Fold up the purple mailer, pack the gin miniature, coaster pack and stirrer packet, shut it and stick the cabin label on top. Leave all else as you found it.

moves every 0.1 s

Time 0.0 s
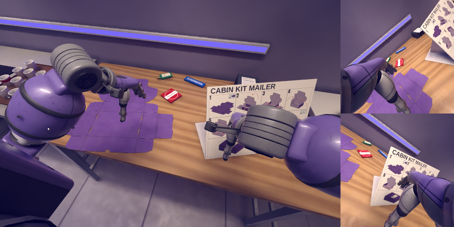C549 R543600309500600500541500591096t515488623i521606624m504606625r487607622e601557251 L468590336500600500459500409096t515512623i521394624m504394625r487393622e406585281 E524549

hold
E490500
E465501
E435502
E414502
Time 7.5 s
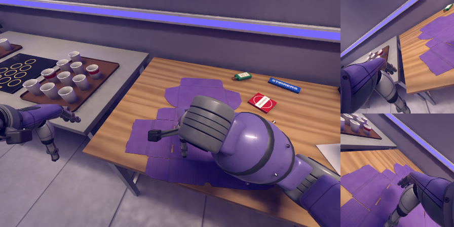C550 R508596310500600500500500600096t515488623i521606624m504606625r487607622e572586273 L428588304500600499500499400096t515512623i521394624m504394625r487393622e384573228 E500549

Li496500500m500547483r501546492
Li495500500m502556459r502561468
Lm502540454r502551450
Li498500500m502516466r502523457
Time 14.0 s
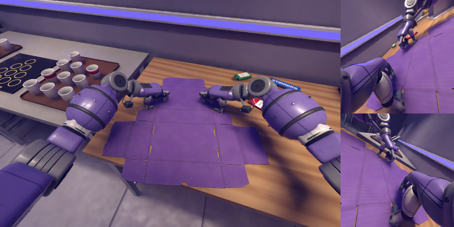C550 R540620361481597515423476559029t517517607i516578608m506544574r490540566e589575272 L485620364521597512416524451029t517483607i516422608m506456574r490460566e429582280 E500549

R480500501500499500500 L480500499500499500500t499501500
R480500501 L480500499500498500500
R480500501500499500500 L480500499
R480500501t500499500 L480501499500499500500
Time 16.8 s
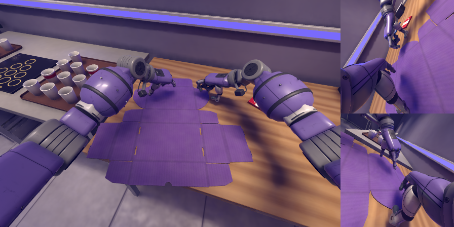C550 R538613372484598513424479562030t515516607i516578608m506544574r490540566e582570281 L492610379490591540408507462072t515512623i515395623m506456574r490460566e438573289 E500549

L529500511509503510500
L523506507506502507500
L515511505504501505500
L506515502
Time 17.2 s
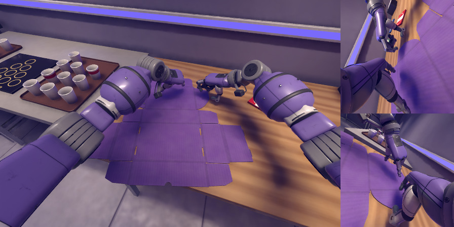C550 R538614372485598514425479562030t515516607i516578608m506544574r490540566e582570281 L501611383482586548406500465072t515512623i515394623m506456574r490460566e447571291 E500549

L502516501
L500516500
L500515500
L500513500
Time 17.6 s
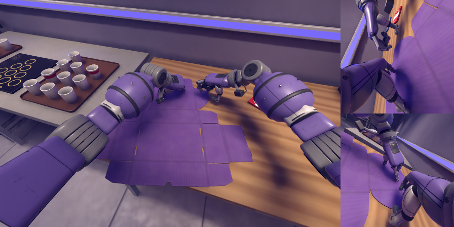C550 R538614372485598514425479562030t515516607i516578608m506544574r490540566e582570281 L502617383482585549406500465073t515513623i515394623m506456574r490460566e449573290 E500549

L499513499
hold
L498512500t503497501i503500500
R500501502 L498511501499500501500t505497502i505500501
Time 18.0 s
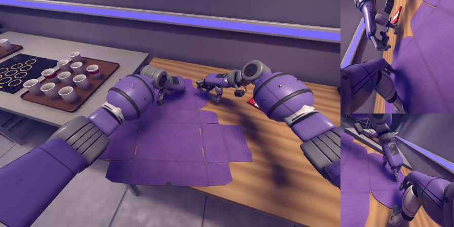C550 R538613373485598514425479562030t515516607i516578608m506544574r490540566e582570282 L502618384482585550406501465074t512515622i512395623m506456574r490460566e450573290 E500549

Lt505496502
Lt506495502i506500501
hold
R500501503 Lt507494502i507499500
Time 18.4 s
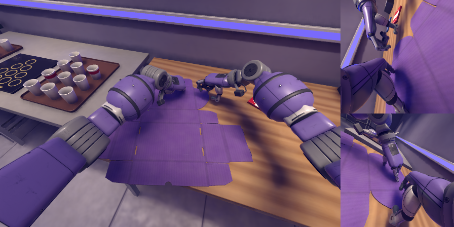C549 R538613373484598514425479562030t515516607i516578608m506544574r490540566e582570282 L502618384482584551406501465075t513515622i513395624m506456574r490460566e450573290 E500549

R501502503 L497512500t507493502
R501502503 Lt507493503
Lt507492503i506500501
Lt507492503i506500501
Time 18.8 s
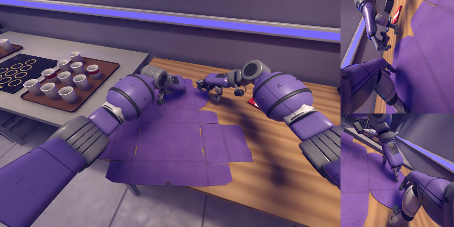C549 R539614373484598514425479562030t515516607i516578608m506544574r490540566e581570282 L502618384482584551406501465075t514515622i514394623m506456574r490460566e450573291 E500549

Lt508491503i507501501
hold
R499505502 L498513499t508491503
R498514502 L498514499t507490503
